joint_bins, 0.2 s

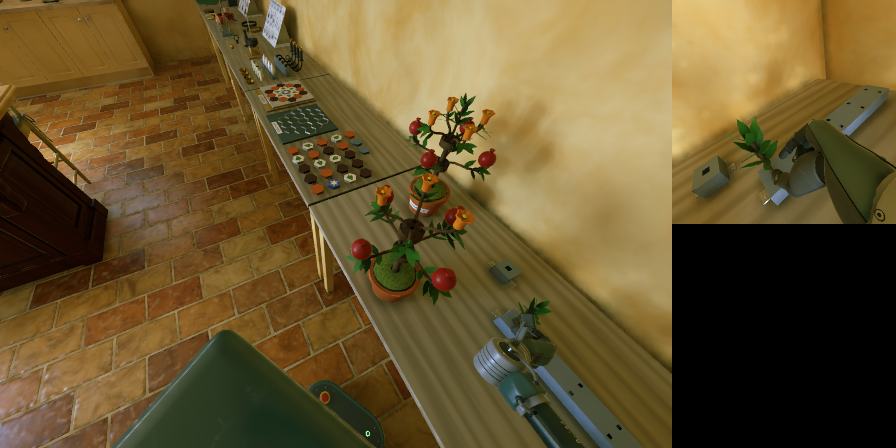R joints 21 46 -62 96 -22 -74 170, 543 -276 913, 78 10 -62, 13 -99 -1, 8, tips 15 30 124, 15 63 125, 6 44 74, -10 40 66, -22 39 60. Torso joints 881. Base. Camera 115 37 1595, 50 34 -79, 56 -83 0

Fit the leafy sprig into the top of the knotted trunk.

128 126 129 125 128 130 127 21 128 128 128 128 128 128 128 128 128 128 128 128 128 128 128 128 128 128 128
